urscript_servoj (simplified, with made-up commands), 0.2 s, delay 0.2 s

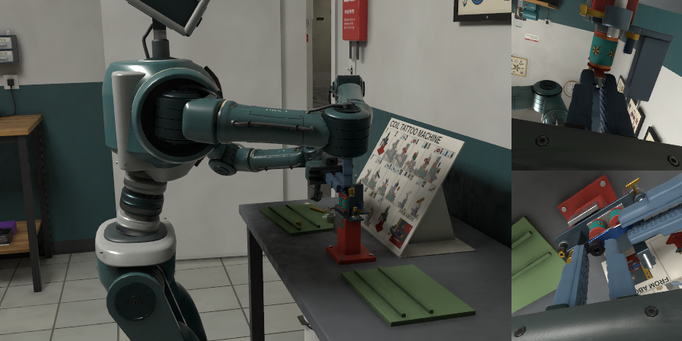R joints 84 26 -79 101 -93 99 92, 434 -67 1032, -1 0 -100, 30 95 0, 18. L joints 35 34 -49 100 -65 47 -68, 433 -23 1006, 1 -99 -17, 100 1 0, 9. Torso joints 443. Base. Camera -25 -1442 1379, 17 96 -22, 98 -18 -3
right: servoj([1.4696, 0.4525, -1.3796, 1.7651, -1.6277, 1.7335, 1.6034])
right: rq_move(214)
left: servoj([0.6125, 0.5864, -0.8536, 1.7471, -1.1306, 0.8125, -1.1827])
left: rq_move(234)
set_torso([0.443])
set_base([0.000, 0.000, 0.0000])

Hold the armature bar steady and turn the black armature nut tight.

right: servoj([1.4818, 0.4506, -1.3945, 1.7651, -1.6225, 1.7269, 0.6943])
left: rq_move(241)
